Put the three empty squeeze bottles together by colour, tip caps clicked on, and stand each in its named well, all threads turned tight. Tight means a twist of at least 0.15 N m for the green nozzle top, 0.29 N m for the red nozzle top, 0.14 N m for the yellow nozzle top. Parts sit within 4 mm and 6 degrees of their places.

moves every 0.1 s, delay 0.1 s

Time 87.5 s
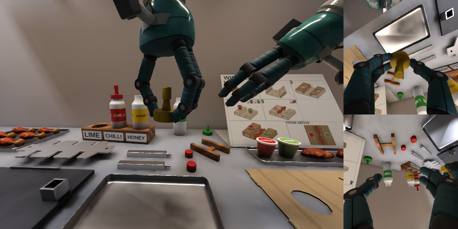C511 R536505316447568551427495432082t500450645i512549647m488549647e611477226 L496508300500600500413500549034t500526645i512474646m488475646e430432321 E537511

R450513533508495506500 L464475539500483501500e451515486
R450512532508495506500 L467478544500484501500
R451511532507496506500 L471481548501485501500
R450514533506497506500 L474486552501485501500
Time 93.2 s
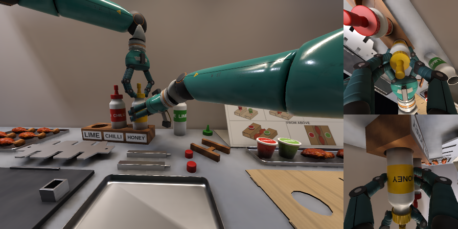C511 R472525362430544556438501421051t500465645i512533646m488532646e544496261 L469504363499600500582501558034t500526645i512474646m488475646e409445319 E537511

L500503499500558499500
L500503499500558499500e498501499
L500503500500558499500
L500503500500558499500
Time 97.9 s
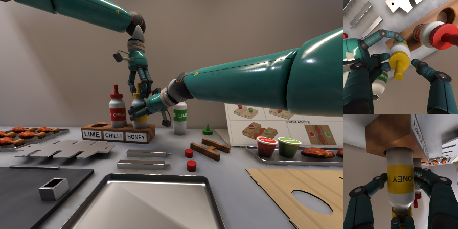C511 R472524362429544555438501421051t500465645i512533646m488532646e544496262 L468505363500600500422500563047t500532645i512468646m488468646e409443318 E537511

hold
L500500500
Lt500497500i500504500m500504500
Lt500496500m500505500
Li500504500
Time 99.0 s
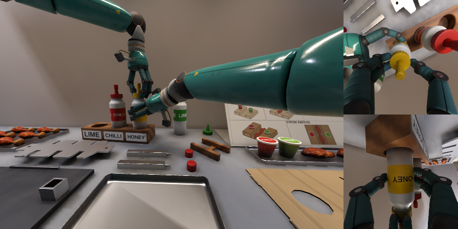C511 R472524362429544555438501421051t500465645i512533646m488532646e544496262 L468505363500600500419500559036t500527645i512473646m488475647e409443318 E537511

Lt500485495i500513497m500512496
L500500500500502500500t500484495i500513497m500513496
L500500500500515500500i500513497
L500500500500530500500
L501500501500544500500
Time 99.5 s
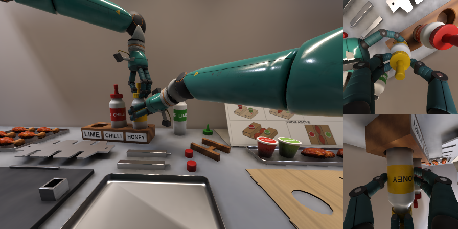C511 R472524362430544555438501421051t500465645i512533646m488532646e544496262 L468505363500600500429500570034t500526645i512474646m488476646e409443318 E537511

L501501501500555500500e502499501
L501501500500559500500
L501500499500560500500
L501501500501560500500
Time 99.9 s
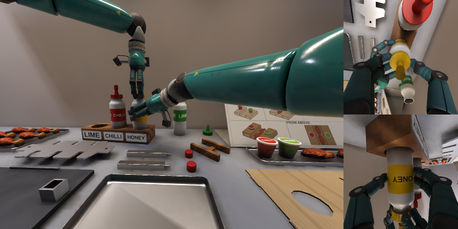C511 R472524362430544555438501421051t500465645i512533646m488532646e544496261 L469505363500600499500501600034t500526645i512474646m488476646e409444318 E537511

L501500500501560500500
L501500499501560500500e500498499
L501500499501560500500
L501500499501560500500
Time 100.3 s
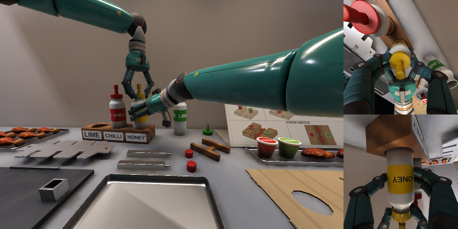C511 R472524362430544556438500421051t500465645i512533646m488532646e544496261 L469505363500600500578500563034t500526645i512474646m488476646e409444319 E537511

L500501499500560500500
L500500499500560500500
L500500500500560500500
L499501500500556500500e499499499
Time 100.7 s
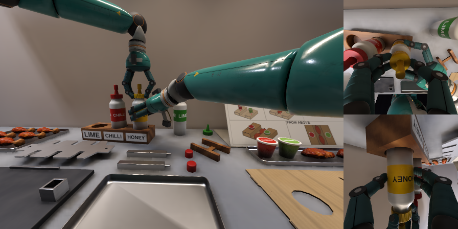C511 R472524362430544555438500421051t500465645i512533646m488532646e544496261 L469505362499600500598500479034t500526645i512474646m488476646e409445319 E537511

L499501500500551499500
L500500499500539499500
L500501500500526500500
L500500500501519500500
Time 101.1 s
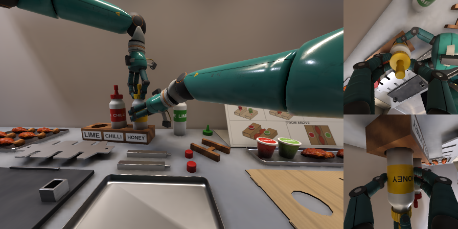C511 R472524362430544555438500421051t500465645i512533646m488532646e544496261 L469506362500600500564500423034t500526645i512474646m488476646e408446319 E537511

L500500500500517500500
L500500500500516500500
L500500500500516500500
L500500500500516500500
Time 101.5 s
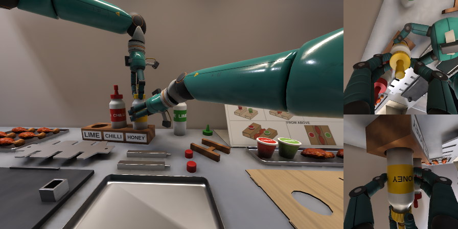C511 R472524362430544556438500421051t500465645i512533646m488532646e544496261 L469506362500600500543500410034t500526645i512474646m488476646e408446319 E537511

L500500500500516500500
L500500500500512500500
L500500500500508500500
L500500500500506499500
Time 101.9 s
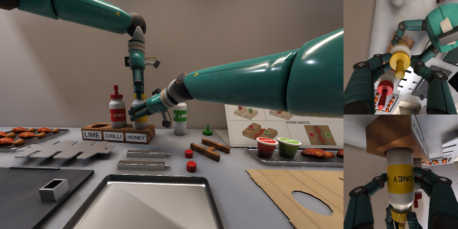C511 R472524362430544556438500422051t500465645i512533646m488532646e544496261 L468506362500600500525500403034t500526645i512474646m488476646e408447319 E537511

R500500500500500500500 L500500500500499500500
hold
Rt500518495i500488498m500488498
hold
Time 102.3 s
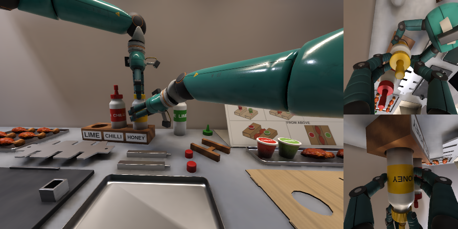C511 R472524362430544556438500422050t500465645i512533646m488532646e544496261 L468506362499600500525500403034t500526645i512474646m488476646e408447319 E537511

hold
Rt500513498i500491499m500491499 Lt500489497i500509498m500508498
R500500499t500503500i500497500m500497500 L500499500t500497499i500503499m500502499
Rt500499500i500501500m500501500 Lt500501500i500499500m500499500
R501499499t500498500i500502500m500502500 Lt500502500i500498500m500498500
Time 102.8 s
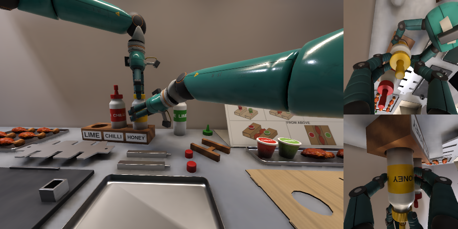C511 R472524362430544556438500422052t500464645i512534647m488534647e544496261 L468506362499600500525500403036t500527645i512473647m488475646e408447319 E537511

R505497497t500497500i500503500m500503500 L500503500t500503500i500497500m500497500
R510494493t500496500i500505500m500505500 L500508500t500504500i500496500m500495500
R519488486t500487500i500513500m500513500 L500510500t500513500i500488500m500486500
R527484479i500513500m500513500 L501509501t500517500i500484500m500482500
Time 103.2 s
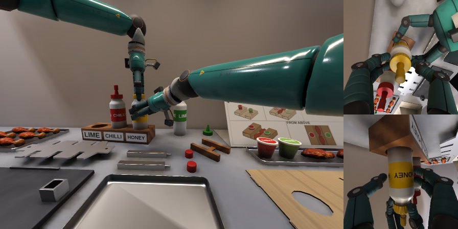C511 R475522359430544556438500422060t500460645i512538647m488538647e549497261 L468508362500600500525500403043t500531645i512470647m488471646e408447319 E537511

R530482477t500492500 L501509500
R528483478 L500509500500500499500
R522486482 L500512500
R516490487 L500515501
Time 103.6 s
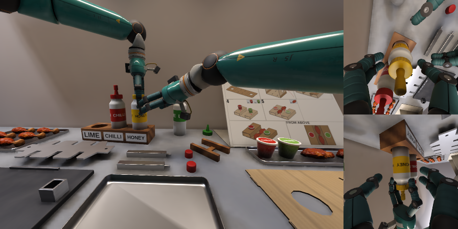C511 R487515350430544556438500422081t500450645i512549647m488549647e569495257 L469512362500600500525500403074t500546645i512455647m488455646e408448319 E537511

R510494492 L500514500i500499500
R507496495 L500509500
R504497497 L499505500
hold
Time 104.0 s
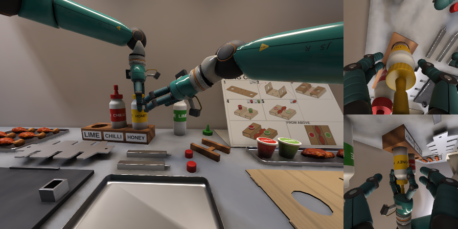C511 R492513347430544556438500422082t500450645i512549647m488549647e576494254 L469517362500600500525500403075t500546645i512454647m488454646e408449320 E537511

hold
hold
hold
R506498496500500499500 L500500499
R514497491499501499500 L499501499501499501500
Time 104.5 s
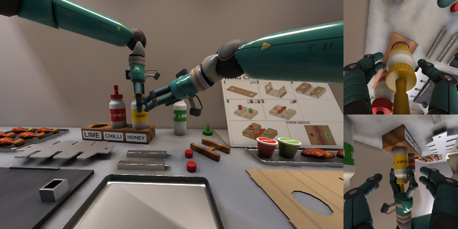C511 R492512346430544556438500422082t500450645i512549647m488549647e576494254 L468517362500600500525500403075t500546645i512454647m488454646e408449320 E537511

R528494483498501498500 L499502499
R538492475497501498500 L500504499
R546489470496502497500 L500505500
R549489467494503496500 L500506500
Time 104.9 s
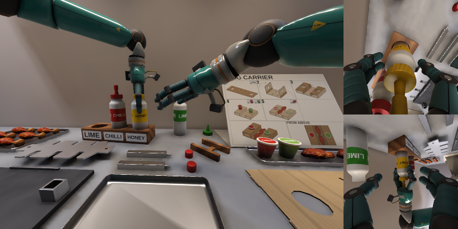C511 R505509338432548556436499423082t500450645i512549647m488549647e587492248 L468518362500600501526501403075t500546645i512454647m488454646e407449320 E537511

R550489467493504495500 L500508500
R550489467493504494500 L500510500
R550489468492504494500 L499512501
R549489469491504494500 L499513501
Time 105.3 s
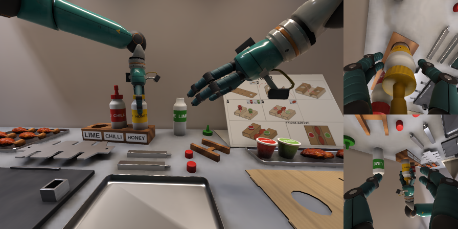C511 R527505323440558555431497427082t500450645i512549647m488549647e604485235 L469519362500600501526501403075t500546645i512454647m488454646e408450320 E537511

R549489469491505493500
R548489469492505493500 L498513500
R548488470492505493500
R549488470491506492500
